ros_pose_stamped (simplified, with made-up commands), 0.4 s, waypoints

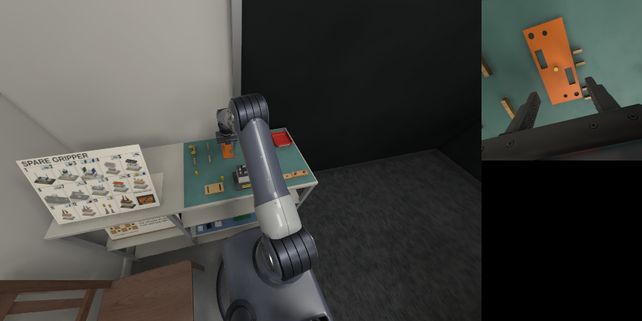R 639 76 48, 0 0 -100, -1 -100 0, 72. Base. Head -13 52. Camera 15 151 732, 60 -15 -79, -23 -97 1
pose: {position: {x: 0.6387, y: 0.0758, z: 0.0481}, orientation: {x: 1.000, y: -0.005, z: 0.001, w: 0.000}}
gripper: {position: 0.0717}
base: {forward: 0.0000, left: 0.0000, turn_left: 0.000}
head: {pan: -0.230, tilt: 0.906}

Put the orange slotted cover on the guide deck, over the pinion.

pose: {position: {x: 0.6387, y: 0.0764, z: 0.0195}, orientation: {x: 1.000, y: -0.005, z: 0.003, w: 0.000}}
base: {forward: 0.0001, left: 0.0002, turn_left: 0.000}
